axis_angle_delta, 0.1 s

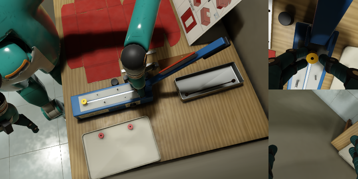R 391 -91 285, 20 -43 -88, -27 84 -48, 126, tips 0 -75 146, 12 74 147, -12 74 147. L 406 315 97, 1 0 -100, 98 -21 1, 19, tips 0 18 145, 12 -18 146, -12 -17 146. Base. Camera 643 172 829, -30 17 -94, 58 81 -5

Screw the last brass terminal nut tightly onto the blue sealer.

right position: 0.0 0.0 0.0
left position: 0.0 0.1 0.0; rotation: -0.03 0.00 1.00 26.0; gripper: 2.0; thumb: 0.0 0.0 0.0; index: 0.0 -0.1 0.0; middle: 0.0 0.0 0.0
base: 0.0 0.0 0.0
